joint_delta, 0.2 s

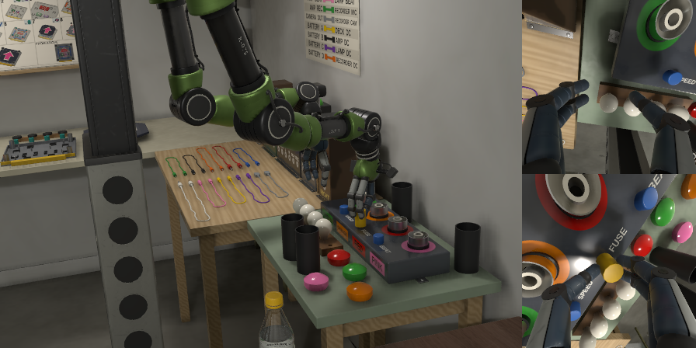R joints -28 16 68 5 -64 167, 490 0 94, -26 -21 -94, -71 -61 34, 22, tips 0 -20 145, 12 19 146, -12 19 146. L joints 12 -1 93 40 -94 86, 456 228 128, 1 0 -100, 11 -99 0, 57, tips 0 37 146, 12 -36 146, -12 -36 147. Torso joints 815. Base. Camera -149 -1471 713, 24 92 -30, 96 -27 -6

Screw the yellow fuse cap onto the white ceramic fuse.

R498501498499498496504t500497500i500503500m500503500 L500500500500500500501t500500500i500500500m500500500 B500500500
